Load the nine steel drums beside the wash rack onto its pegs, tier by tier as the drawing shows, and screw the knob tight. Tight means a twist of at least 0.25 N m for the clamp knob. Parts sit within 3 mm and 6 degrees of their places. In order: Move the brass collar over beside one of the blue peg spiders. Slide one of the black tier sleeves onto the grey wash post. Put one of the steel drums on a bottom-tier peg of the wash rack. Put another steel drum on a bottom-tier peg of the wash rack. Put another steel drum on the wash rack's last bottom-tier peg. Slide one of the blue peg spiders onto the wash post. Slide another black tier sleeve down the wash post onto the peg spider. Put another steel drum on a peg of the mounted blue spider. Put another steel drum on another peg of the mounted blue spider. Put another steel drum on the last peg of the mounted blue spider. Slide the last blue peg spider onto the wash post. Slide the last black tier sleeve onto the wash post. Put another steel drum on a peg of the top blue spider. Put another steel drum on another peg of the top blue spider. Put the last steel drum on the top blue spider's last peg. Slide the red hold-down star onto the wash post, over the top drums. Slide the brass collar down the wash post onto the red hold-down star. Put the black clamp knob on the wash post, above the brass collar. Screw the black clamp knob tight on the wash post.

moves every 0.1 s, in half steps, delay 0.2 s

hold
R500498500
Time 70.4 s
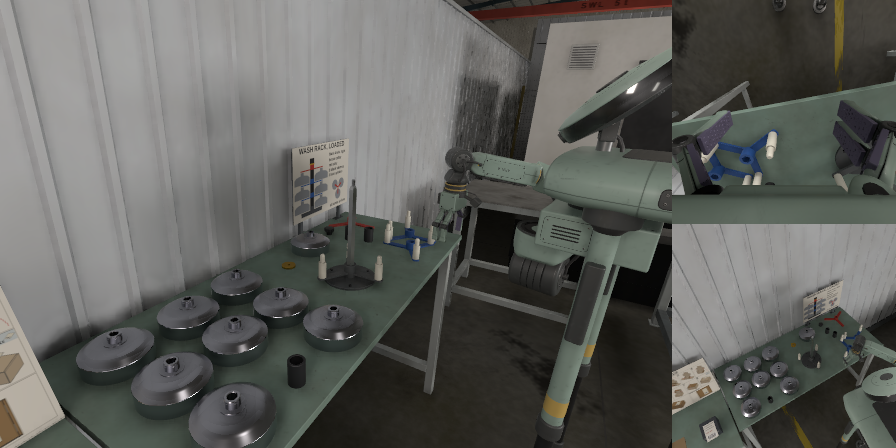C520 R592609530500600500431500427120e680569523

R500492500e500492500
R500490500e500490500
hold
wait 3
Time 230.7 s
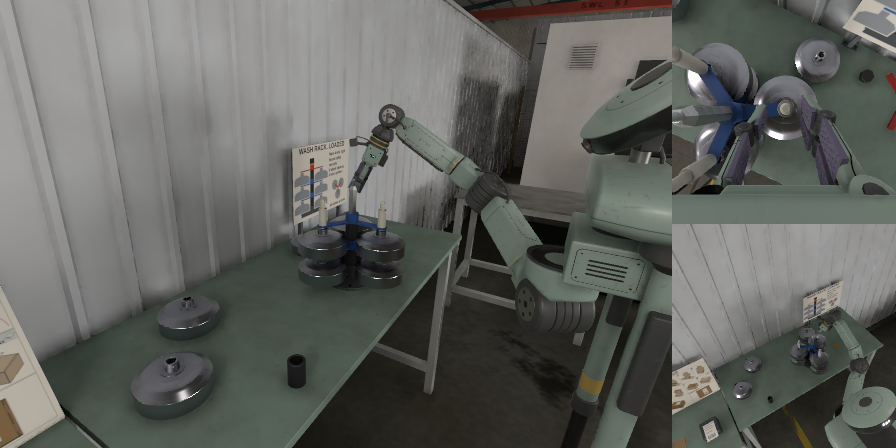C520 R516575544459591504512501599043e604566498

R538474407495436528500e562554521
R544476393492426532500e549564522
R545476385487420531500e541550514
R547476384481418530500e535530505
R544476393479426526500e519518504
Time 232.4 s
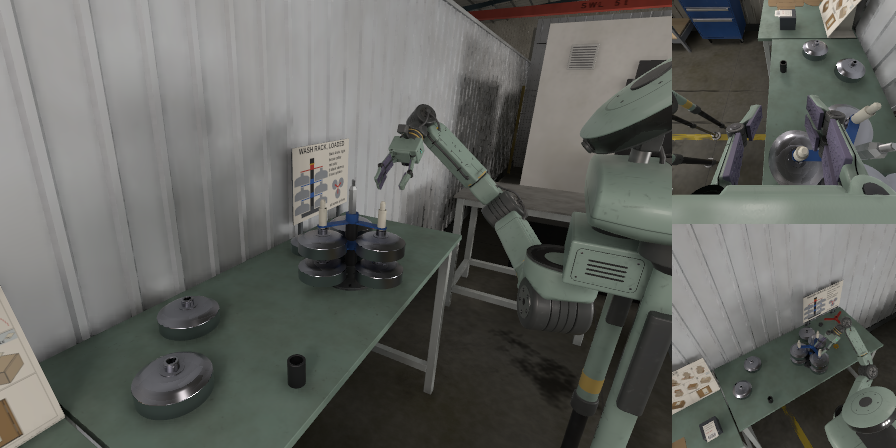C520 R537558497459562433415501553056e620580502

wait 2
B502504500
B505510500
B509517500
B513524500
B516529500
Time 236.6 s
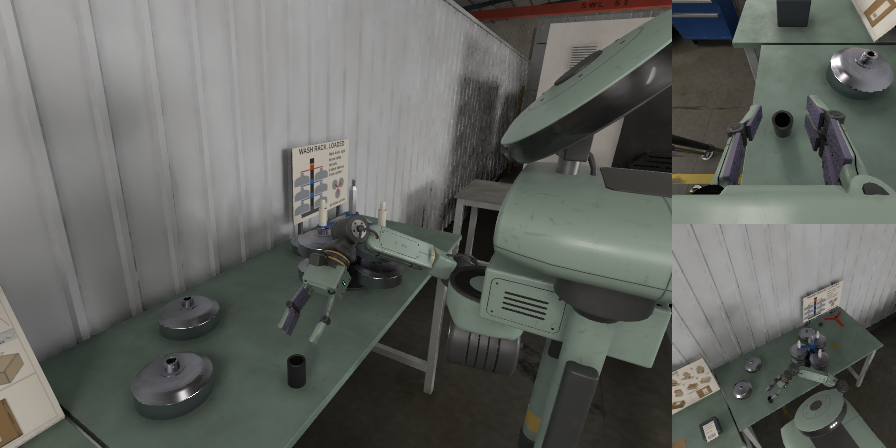C520 R483616409459562433415501552056e587617473

hold
hold
hold
hold
hold
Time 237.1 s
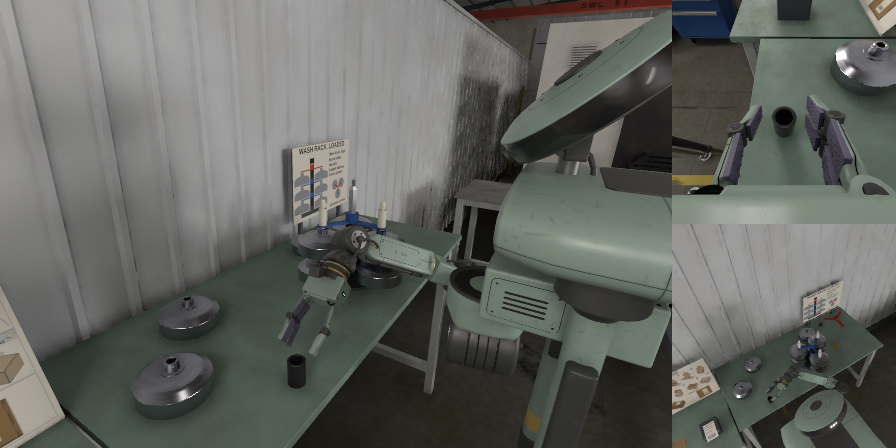C520 R483621408459562433415500552056e588619473

hold
R501500502
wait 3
R497504495
R493512490
R492522484501500502500
R489530481
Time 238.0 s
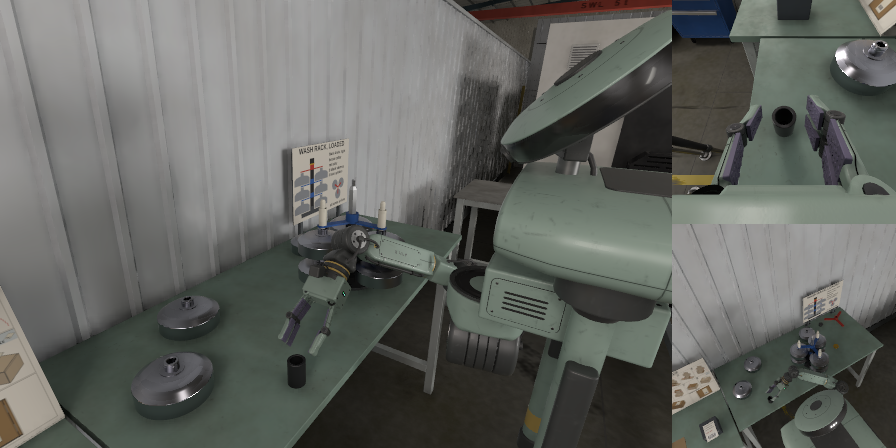C520 R483621408459562433415500552056e588619473

R491534487
R496538493
R499538498498500501500
R500536500
R500528500
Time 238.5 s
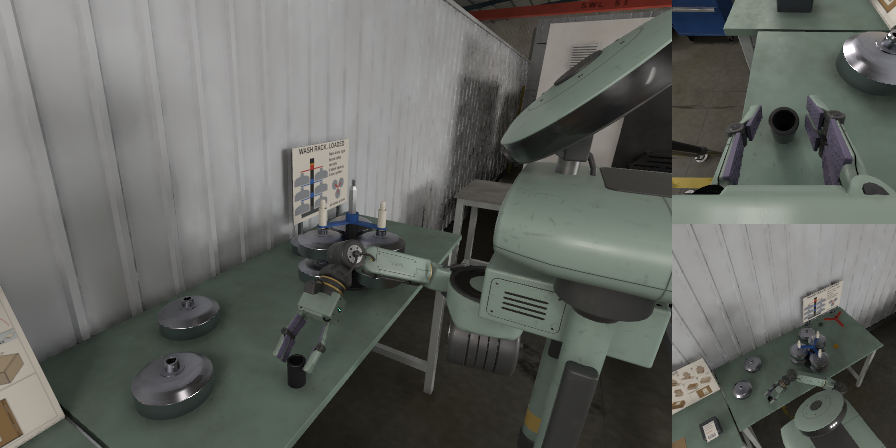C520 R481629404459562433415500552056e587623472

R500520500
R500510500
R500504500502500499468
hold
hold
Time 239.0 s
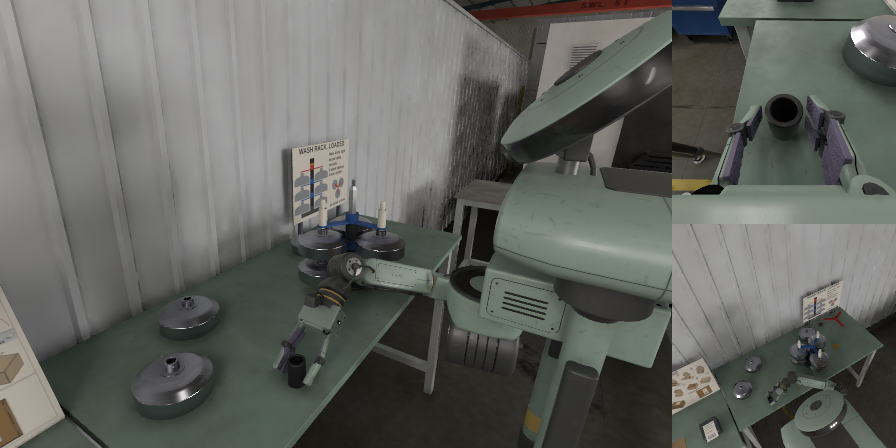C520 R481636404459561432415500552056e588628470

hold
hold
hold
hold
hold
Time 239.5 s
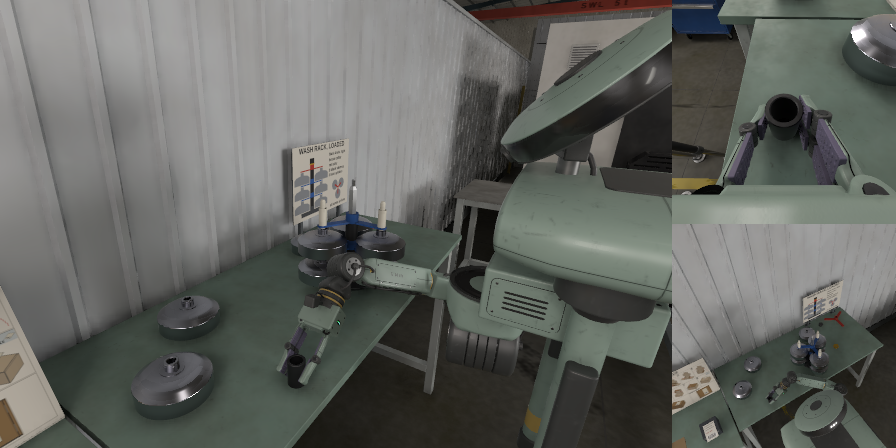C520 R481636404459562433415500552036e588627471

R500498500
R501484502
R502466506500502500500
R507442524500508500500
R512422547498514501500
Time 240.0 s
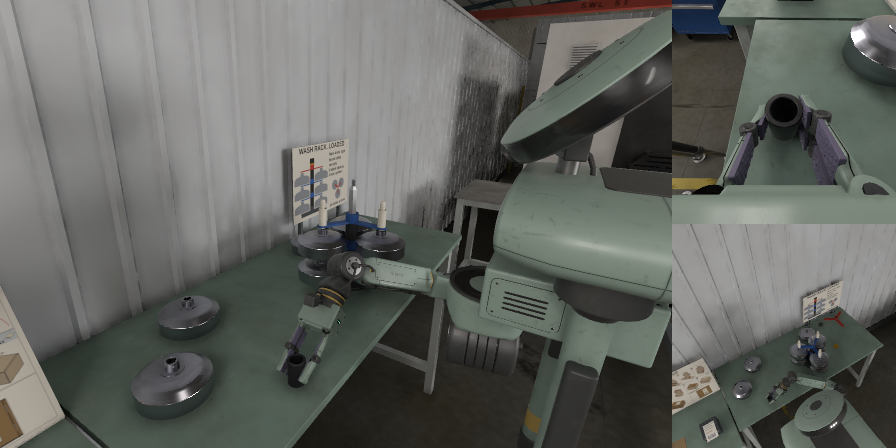C520 R481635404459562433415500552035e588626471

R520418576498522501500
R524420597500528500500
R527422605500530500500
R528420606498530501500
R529420608498532501500
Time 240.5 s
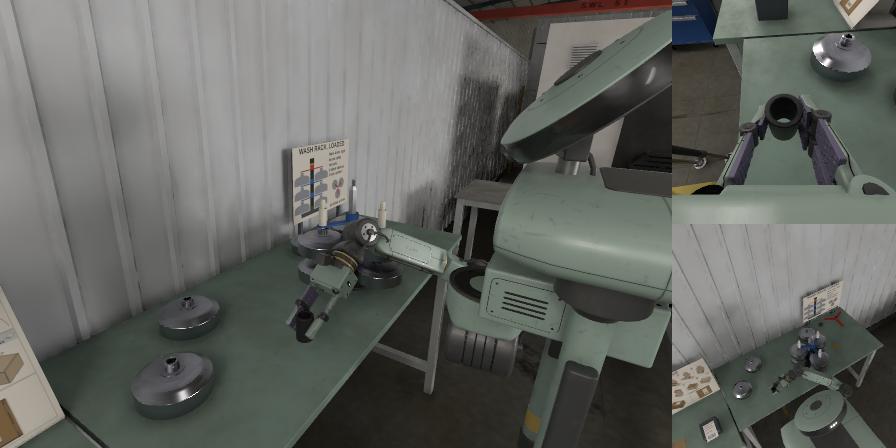C520 R484618417450561439422499563035e597617470

R529420611500532500500
R528422609500532500500e538448484
R529420611499532498500
R529420611500534500500
R528420609500532500500
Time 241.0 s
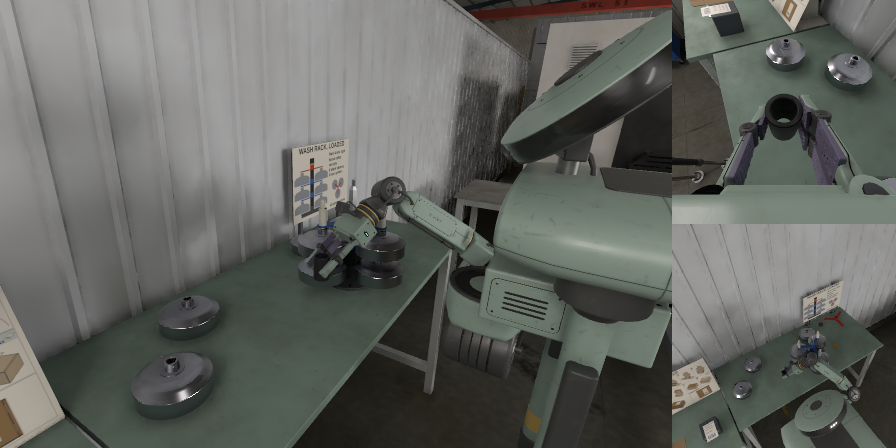C520 R493595448434561457445500584035e609607466

R528420609500532500500
R529422608500532500500
R531422610501534502500
R530422612502534499500
R528424606502532499500
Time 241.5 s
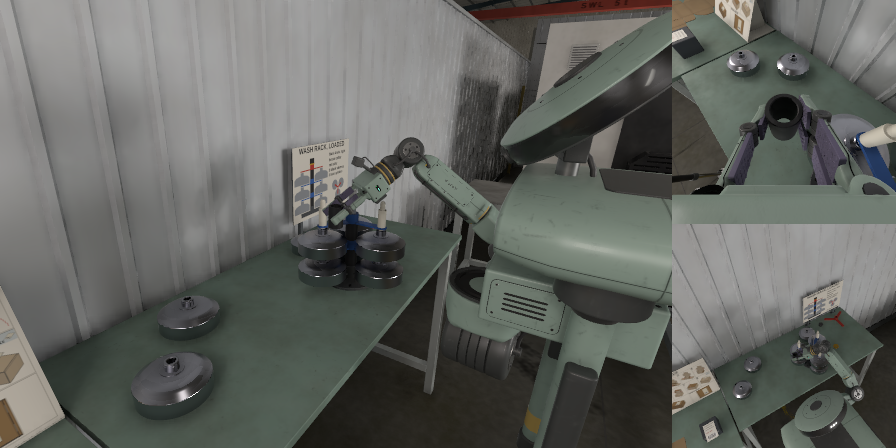C520 R501573477424561477472501596035e612592463

R525428601500530500500e486434490
R524444593501526502500e486446493
R520464580503518501500e481468501
R519486571
R516500564500504500500
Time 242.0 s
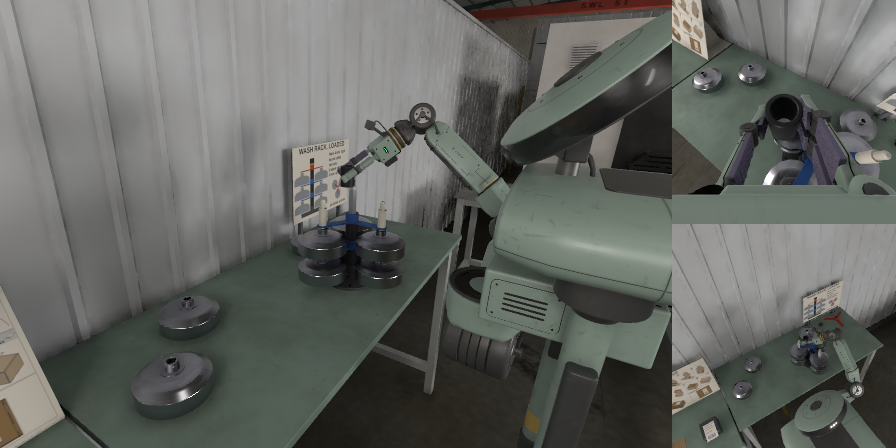C520 R508554504421561498498501600035e609576461

R513504554
R509504542
R505502521
hold
hold
